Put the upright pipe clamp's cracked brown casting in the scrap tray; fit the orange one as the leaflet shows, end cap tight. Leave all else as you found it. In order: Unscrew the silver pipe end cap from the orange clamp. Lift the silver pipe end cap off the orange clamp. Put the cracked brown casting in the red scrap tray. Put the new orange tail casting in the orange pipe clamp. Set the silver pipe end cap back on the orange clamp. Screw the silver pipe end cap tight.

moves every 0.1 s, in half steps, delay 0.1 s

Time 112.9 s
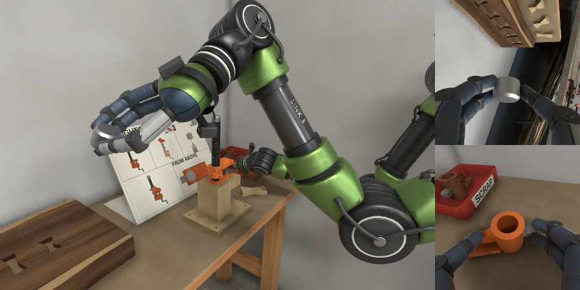C519 R538621520521553582597500475067t500457645i512541646m488542646e623605440 L467527335414549487527524407026t500522645i512478646m488480646e563562342

R495478468
R488466449
R485458440
R491460444502490499500
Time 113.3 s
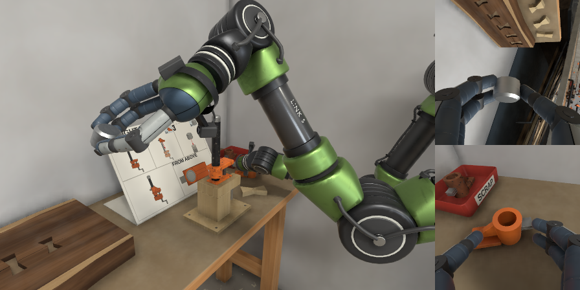C519 R536618515521553582597500475067t500457645i512541646m488542647e623605439 L467527335414549487527524407026t500522645i512478646m488480646e563562342

R502466456502476499500
R520478476500456500500m500500499
R535484492500442500500
R543490507500434500500
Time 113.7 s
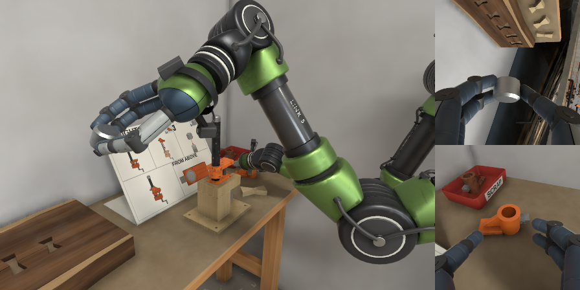C519 R537614508508553584600500491067t500458645i512541646m488541647e627607436 L467527335414549488527524407026t500522645i512478646m488480646e563562342

R545492512500430500500
R542494517500432500500
R538496517501432502500
R534498520502432501500
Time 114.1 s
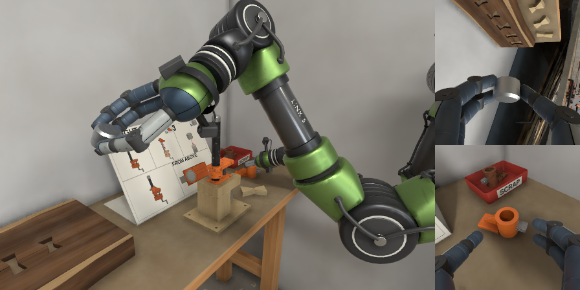C519 R543613510476554581596499530067t500458645i512541646m488542646e644610433 L467527335414549488527524407026t500522645i512478646m488480646e563562342

R535500521502428501500
R536502525501424502500
R533504528501420502500
R521508531501422502500
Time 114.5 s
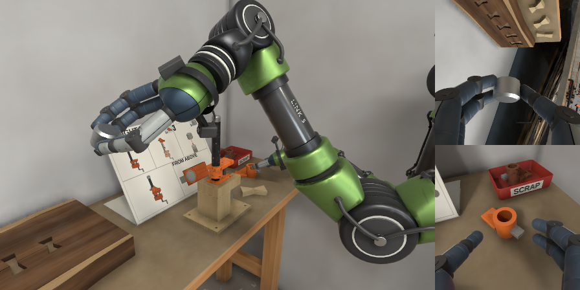C519 R548614514445554564576499565067t500458645i512541646m488542646e650611431 L467527335414549488527524407026t500522645i512478646m488480646e563562342

R507512533501430502500
R490518530501448502500
R476522525500464500500
R464526520
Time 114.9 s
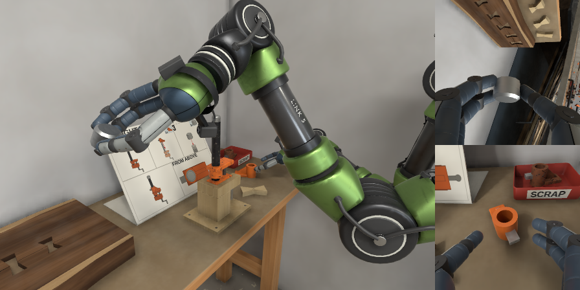C519 R548616518425553540547500588067t500458645i512541646m488542646e645609441 L467527335414549487527524407026t500522645i512478646m488480646e563562342

R462526519
R464522514
R472518510
hold
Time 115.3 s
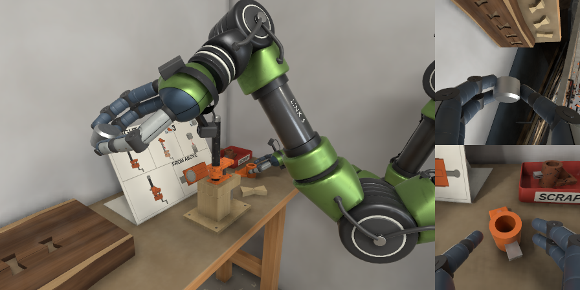C519 R542621522423553535542500591067t500458645i512541646m488542646e641608448 L467527335414549487527524407026t500522645i512478646m488480646e563562342

R492504502
hold
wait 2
Rt500504500i500496500m500496500
Rt500512500i500488500m500488500
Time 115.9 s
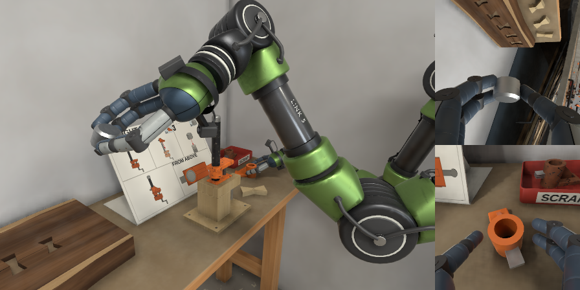C519 R540622522423553536542500591067t500458645i512541646m488542646e639607449 L467527335414549487527524407026t500522645i512478646m488480646e563562342

Rt500512500i500488500m500488500
Rt500512500i500488500m500488500
Ri500493500
Rt500507498i500495499m500496499
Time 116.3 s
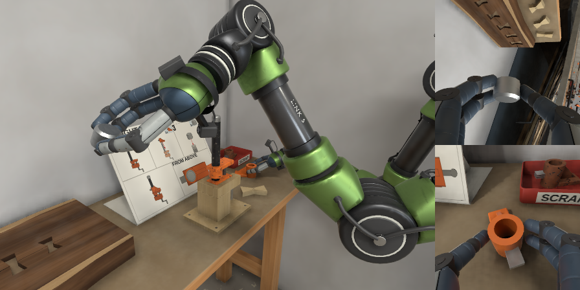C519 R540622522423553536542500591044t500469645i512530647m488530646e639607449 L467527335414549487527524407026t500522645i512478646m488480646e563562342

Rt500515495i500490497m500491497
Rt500524491i500482494m500483495
R502494499t500524491i500481494m500482495
R504478499t500525491i500479494m500480495
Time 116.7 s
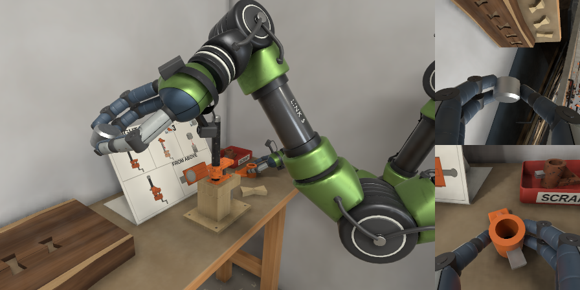C519 R540622522423553536542500591037t500473644i512527646m488527646e639607449 L467527335414549487527524407026t500522645i512478646m488480646e563562342

R503458497m500480494
R500432494501502502500
R497412488501506502500i500478493
R489398474501516502500
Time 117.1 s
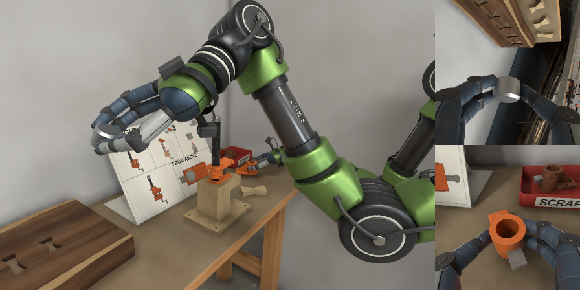C519 R540617522423553536542500591036t500474644i512527646m488527646e639607449 L467527335414549487527524407026t500522645i512478646m488480646e563562342

R478388458500526500500
R469384442501536502500
R465380435501542502500
R464382429501544502500
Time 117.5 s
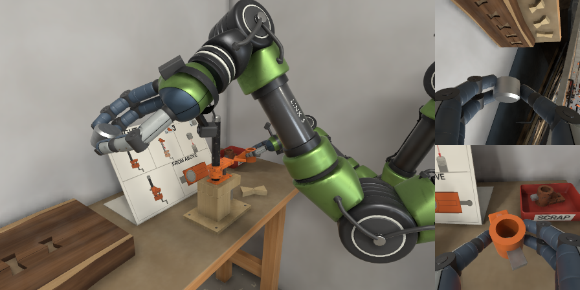C519 R537600517429554545553499585036t500474644i512527646m488527646e637607448 L467527335414549487527524407026t500522645i512478646m488480646e563562342

R461382428501546502500
R460386424501546504500
R460388422501546504500
R458392416501546504500
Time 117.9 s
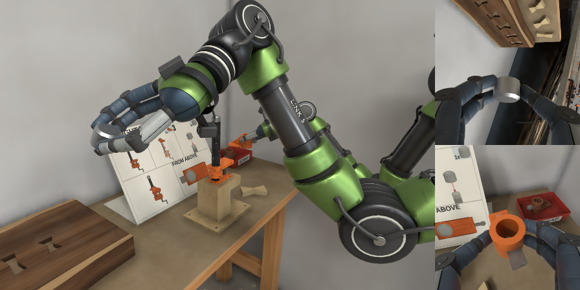C519 R531582506443554562573499568036t500474644i512527646m488527646e630606445 L467527335414549487527524407026t500522645i512478646m488480646e563562342

R458394414501544502500
R456398410501540502500
R456402408501538502500
R457406404501534502500
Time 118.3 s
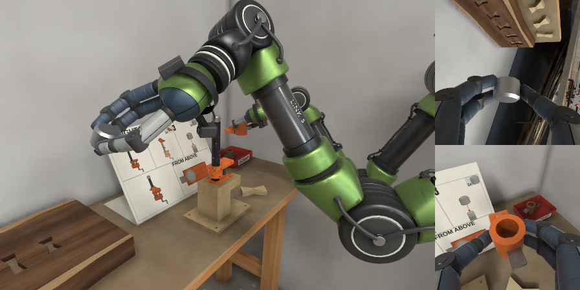C519 R524565493460553575588500547036t500474644i512527646m488527646e614601442 L467527335414549487527524407026t500522645i512478646m488480646e563562342

R456408402501532502500
R456410400500528500500
R456414400500524500500
R455416398500520500500
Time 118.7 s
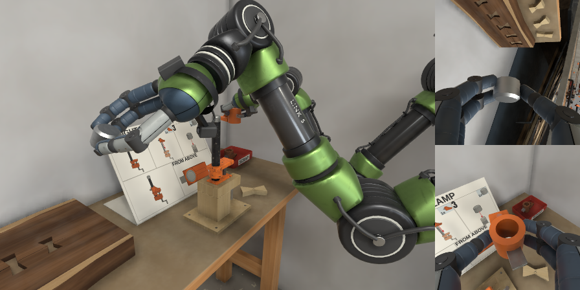C519 R516550478475553581595500530036t500474644i512527646m488527646e596591433 L467527335414549487527524407026t500522645i512478646m488480646e563562342

R457420398501518502500
R457424398501514502500
R458434402501512502500
R463450413
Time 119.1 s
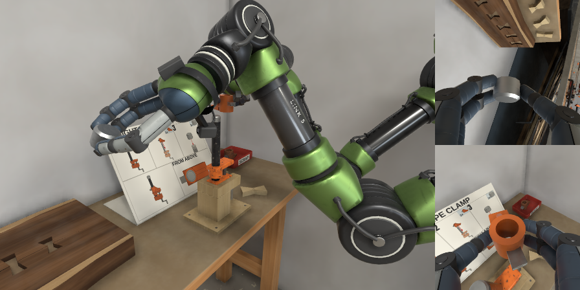C519 R508537461484553583598500519036t500474644i512527646m488527646e583579422 L467527335414549487527524407026t500522645i512478646m488480646e564562342

R470470429502506501500
R481494453
R491510474
R497514488500500500500
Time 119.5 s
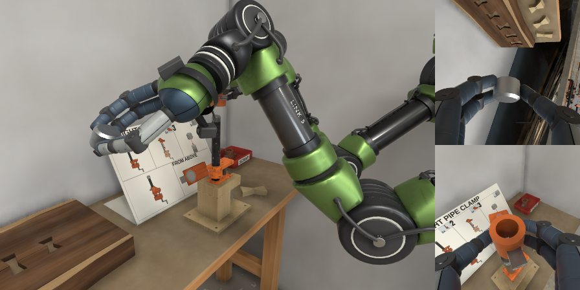C519 R503531448487553584599500515036t500474644i512527646m488527646e578571414 L467527335414549487527524407026t500522645i512478646m488480646e564562342

hold
hold
hold
hold
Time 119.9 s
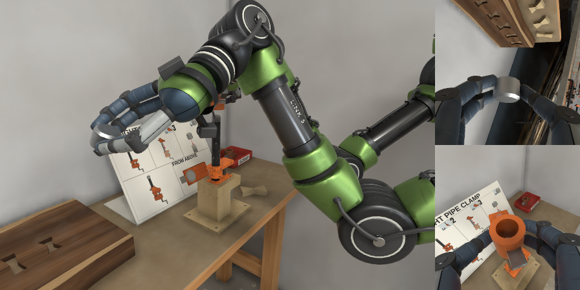C519 R502534447488553584599500515036t500474644i512527646m488527646e579572413 L467527335414549488527524407026t500522645i512478646m488480646e564562342

R504500499502500499500
R502504501504502501500
R502508501506504500500t500523492i500478492
R501510504508506500500
R502512501508504500500
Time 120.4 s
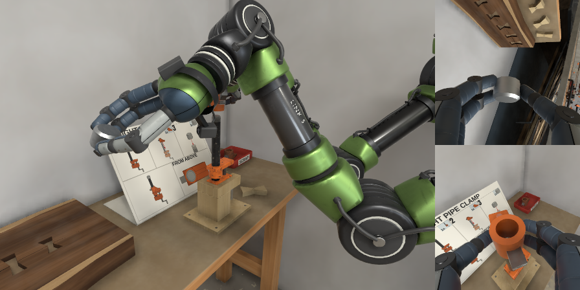C519 R502535447488551585599500514036t500474644i512527646m488527646e579573413 L467527335414549488527524407026t500522645i512478646m488480646e564562342

R502512501
R504512499504502501500
R504512499
R502512499
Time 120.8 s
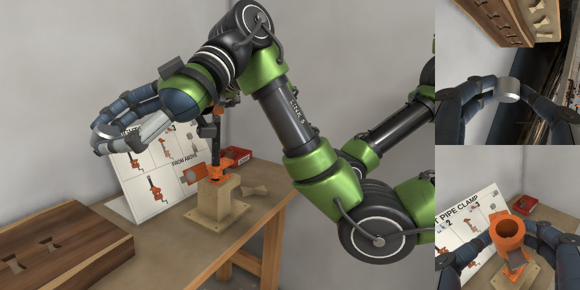C519 R502537448490548587599499512036t500474644i512527646m488527646e581574413 L467527335414549488527524407026t500522645i512478646m488480646e563562342

R502512499
R502510499
R504514499
R502518499
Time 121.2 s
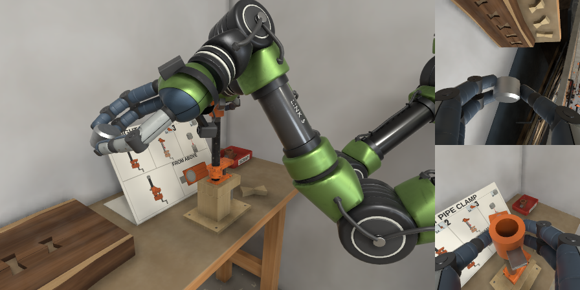C519 R502539448490548587599500511036t500474644i512527646m488527645e582576413 L467527335414549488527524407026t500522645i512478646m488480646e564562342

R502496499
hold
R499496498
hold
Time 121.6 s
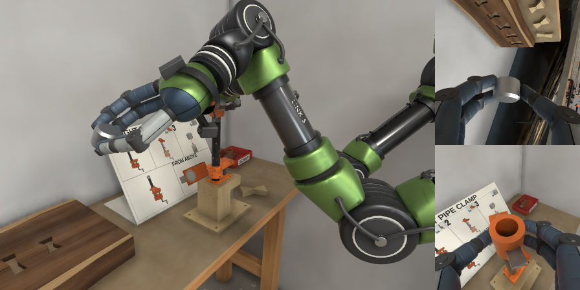C519 R502539448490548587599500511036t500473644i512527646m488527645e582576413 L467527335414549488527524407026t500522645i512478646m488480646e564562342

hold
hold
R504496499
R504494499
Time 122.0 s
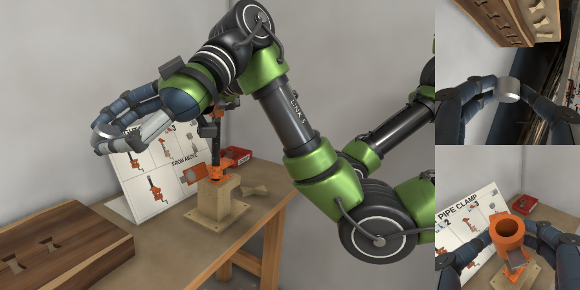C519 R502539448490548587599499511036t500473644i512527646m488527645e581575413 L467527335414549488527524407026t500522645i512478646m488480646e563562342

R503492497
R502490493506498500500
R503490489509498502500
R503494489511498501500
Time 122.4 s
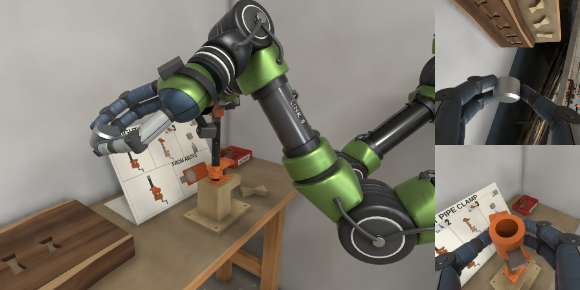C519 R502538447490547588599499512036t500473644i512527646m488527645e581575413 L467527335414549488527524407026t500522645i512478646m488480646e563562342

R504502493
R503508497
R502512499
R502512499
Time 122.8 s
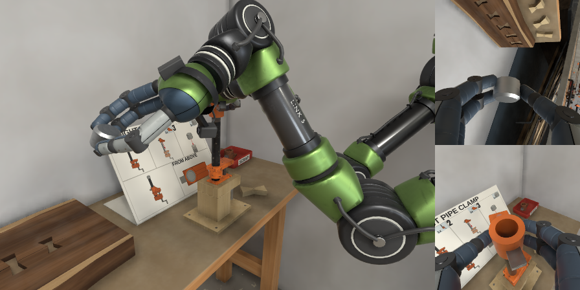C519 R502539446489544589599499512036t500473644i512527646m488527645e583577412 L467527335414549488527524407026t500522645i512478646m488480646e563562342

R504512499
R504512499
R504510499
hold
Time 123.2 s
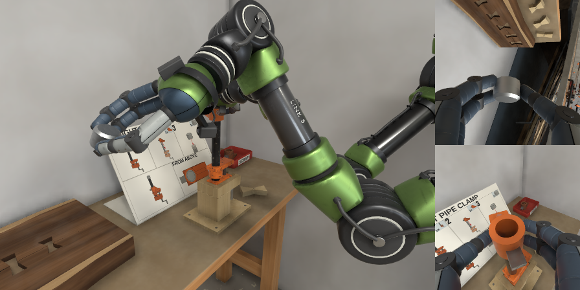C519 R502541446489544589599499512036t500473644i512527646m488527645e584578412 L467527335414549488527524407026t500522645i512478646m488480646e563562342

R504502501
hold
hold
Li500519493m500520491
hold
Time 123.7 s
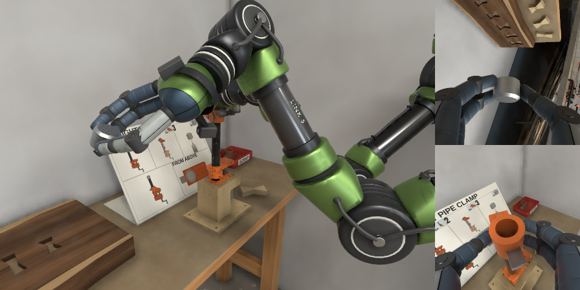C519 R502542446489544589599499512036t500473644i512527646m488527645e585579412 L467527335414549488527524407026t500522645i512478646m488480646e563562342

R502506499
R502522499
R502542499
R504562499
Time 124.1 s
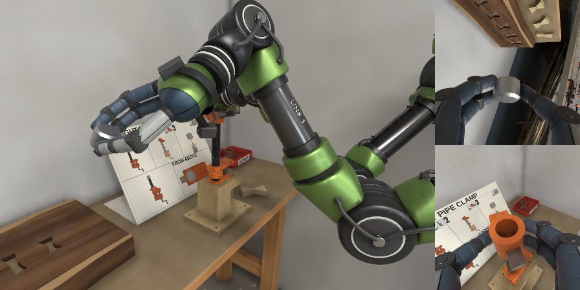C519 R502544446489544589599499512036t500473644i512527646m488527645e585579412 L467527335414549488527524407026t500522645i512478646m488480645e563562342

R504576499
R503584497
R503584497
R503584497
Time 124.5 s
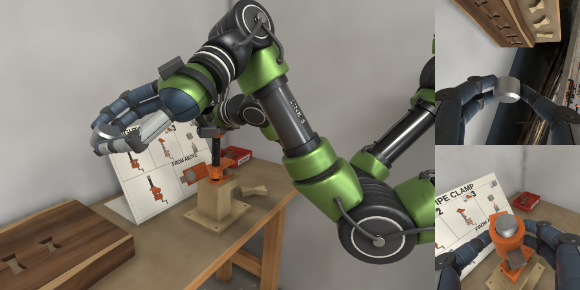C519 R502556446490544589599499512036t500473644i512527646m488527645e591585414 L467527335414549488527524407026t500522645i512478646m488480645e563562342

R503582497
R501576498
R503564497
R503546497
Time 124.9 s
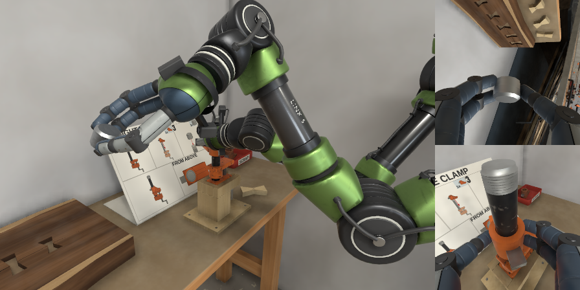C519 R502570446490544589599499512036t500473644i512527646m488527645e597591415 L467527335414549488527524407026t500522645i512478646m488480645e563562342

R503530497
R503518497
R503510497
R503504497
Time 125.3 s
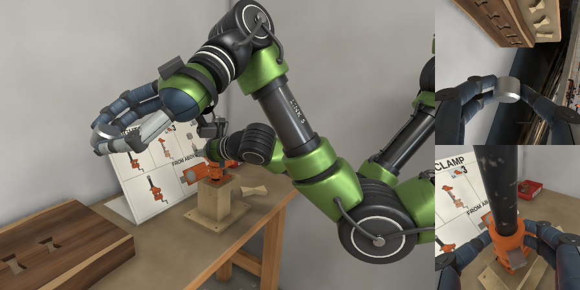C519 R502577446490544589599499512036t500473644i512527646m488527645e600593416 L467527335414549488527524407026t500522645i512478646m488480645e563562342

hold
hold
R502496499
Ri500477491m500481495
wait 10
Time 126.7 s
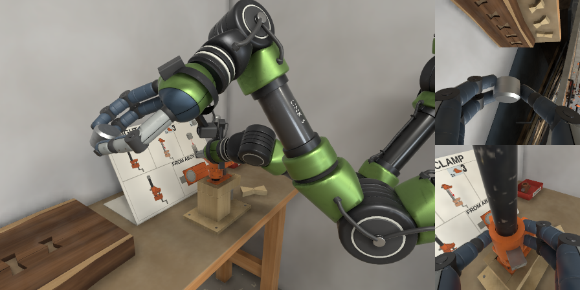C519 R502577446489544589599499512038t500472644i512527646m488527646e600593416 L467527335414549488527524407026t500522645i512478646m488480645e563562342

R502498499t500519494i500482493m500485496
Rt500507498i500493498m500494499
R502498499500500500500t500499500i500501500m500501500
Rt500498500i500502500m500502500
Rt500497500i500503500m500503500
Rt500496500i500504500m500504500
Rt500488500i500511500m500511500 Lt500476490m500519493
Rt500486501i500513500m500513501
Ri500511500
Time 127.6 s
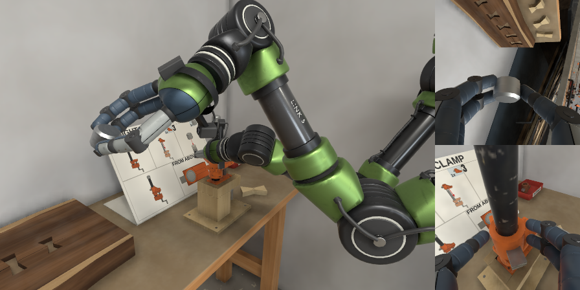C519 R502577446490544589599499512054t500464645i512535646m488535646e600593416 L467527335414549488527524407026t500522645i512478646m488480646e563562342

hold
Rm500503500
hold
R504498501500498500500
R506500500498488501500
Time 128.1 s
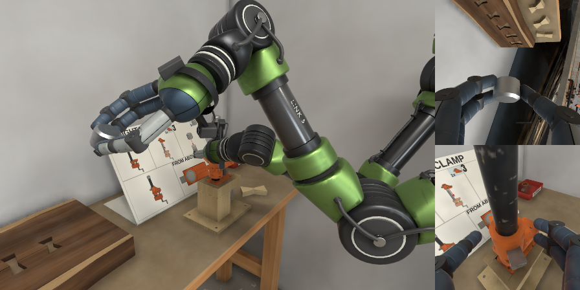C519 R502577446490544589599499512071t500456646i512543646m488544647e600593416 L467527335414549488527524407026t500522645i512478646m488480646e563562342

R506500500496474501500
R508498500496458501500
R511498501496448499500
R511496503493438498500
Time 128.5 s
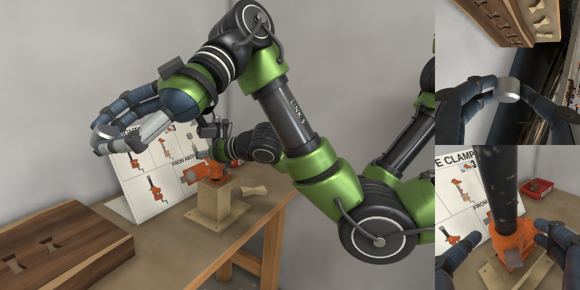C519 R502578446476545586596499528071t500456646i512543646m488544646e604596418 L467527335414549488527524407026t500522645i512478646m488480646e563562342

R510494506493434498500
R510494506493430498500
R510494506493430498500
R510494506495432495500
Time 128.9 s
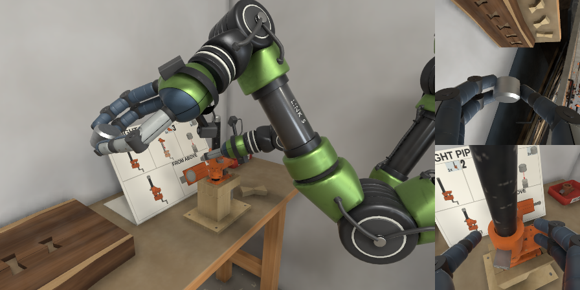C519 R503577446447549569579499561071t500456646i512543646m488544646e613602424 L467527335414549488527524407026t500522645i512478646m488480646e563562342

R508494506495436495500
R505494505495442497500
R503496503495450497500
R502496501498466499500
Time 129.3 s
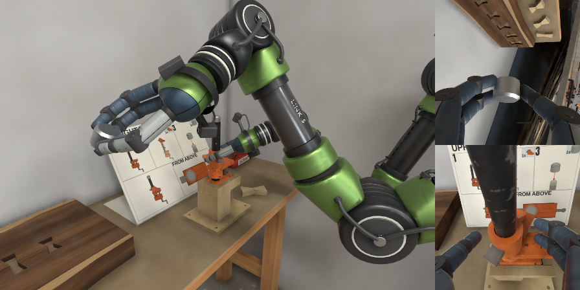C519 R503577447427552545552500585071t500456646i512543646m488544646e618604431 L467527335414549488527524407026t500522645i512478646m488480646e563562342

hold
hold
hold
hold
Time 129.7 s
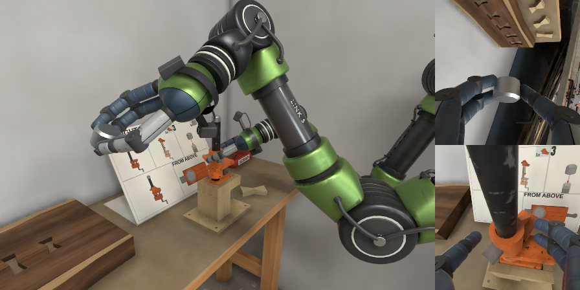C519 R503577447423553536542500591071t500456646i512543646m488544646e618604433 L467527335414549488527524407026t500522645i512478646m488480646e563562342

Rt500507500i500492500m500492500
Rt500512500i500488500m500488500
Rt500512500i500488500m500488500
Rt500512500i500488500m500488500
Rt500511500i500489500m500488500
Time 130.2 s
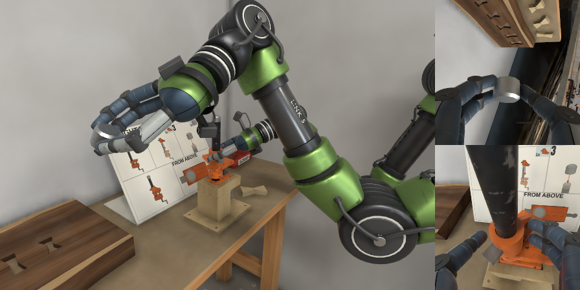C519 R503577447423553536542500591052t500465646i512534646m488534647e618604433 L467527335414549488527524407026t500522645i512478646m488480646e563562342

Rt500507498i500495499m500495499
Rt500515495i500490497m500490497
Rt500524490i500483494m500483494
R502498499500504500500t500525490i500480494m500480494
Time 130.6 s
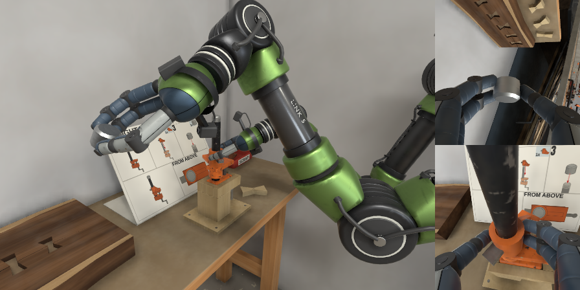C519 R503577447423553536543500590038t500472645i512527646m488528646e618604433 L467527335414549488527524407026t500522645i512478646m488480646e563562342

R503498497500516500500t500525491i500479494m500479494
R501498496500530500500
R500498494500542500500
R498498494500550500500
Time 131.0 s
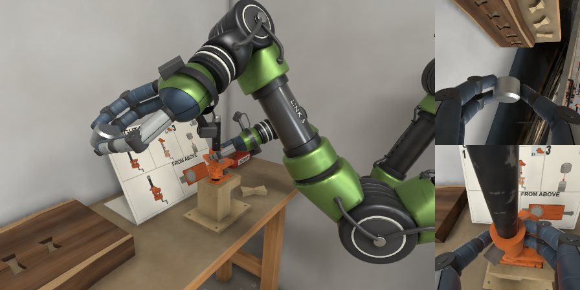C519 R503577447426553542549500587036t500474644i512527646m488527646e617604432 L467527335414549487527524407026t500522645i512478646m488480646e563562342

R498498492500556500500
R498498492500560500500
R498498492500564500500
R496498493501566502500
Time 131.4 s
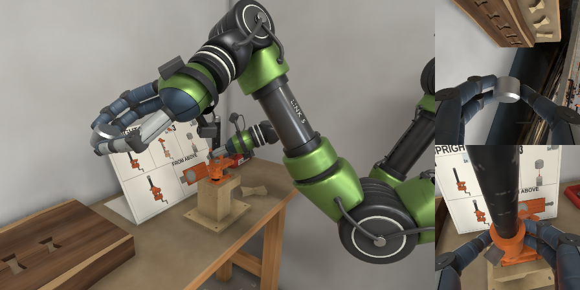C519 R503577447443554562573499568036t500474644i512527646m488527646e614602427 L467527335414549487527524407026t500522645i512478646m488480646e563562342

R496498493501566502500
R496498493501562502500
R496496495501558502500
R497496497501554502500
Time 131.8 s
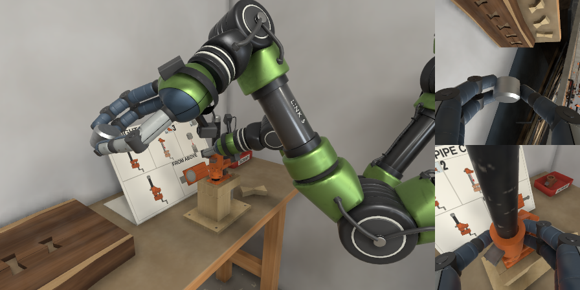C519 R502577446469553579593499537036t500474644i512527646m488527646e605597420 L467527335414549487527524407026t500522645i512478646m488480646e563562342

R497496497500548500500
R498496499500536500500
R499496498500522500500
hold
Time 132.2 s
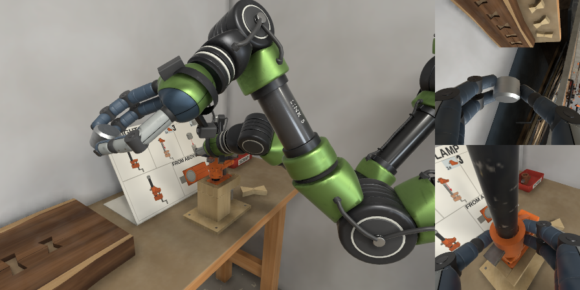C519 R502577446492553584600499510036t500474644i512527646m488527646e597591416 L467527335414549487527524407026t500522645i512478646m488480646e563562342

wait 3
Rt500514496i500488497m500488497
Rt500501500i500499500m500499500
Rt500499500i500501500m500501500
Rt500498500i500503500m500502500
Rt500497500i500503500m500503500
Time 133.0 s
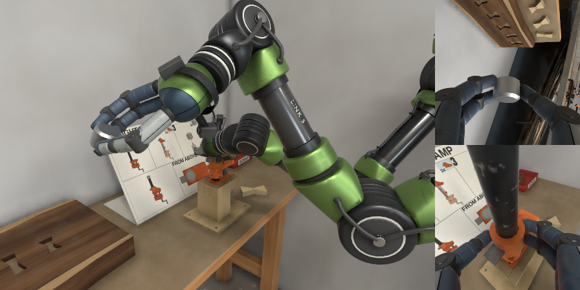C519 R502577446496553585600499506040t500472645i512529647m488529647e595589416 L467527335414549488527524407026t500522645i512478646m488480646e564562342

Rt500493500i500507500m500507500
Rt500487501i500512500m500512500
Ri500510500m500510500
hold
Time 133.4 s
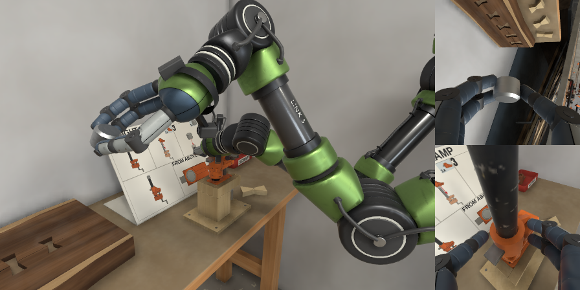C519 R502576446495553585600500506057t500463645i512537647m488537647e595589416 L467527335414549488527524407026t500522645i512478646m488480646e563562342

hold
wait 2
R504496493
R504486478
R504476462
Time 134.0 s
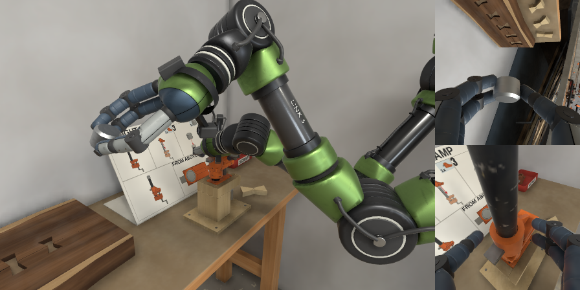C519 R502576445496553585600499506066t500458646i512541647m488541647e595589416 L467527335414549488527524407026t500522645i512478646m488480646e563562342

R505466449
R514466446
R530470452
R556482464
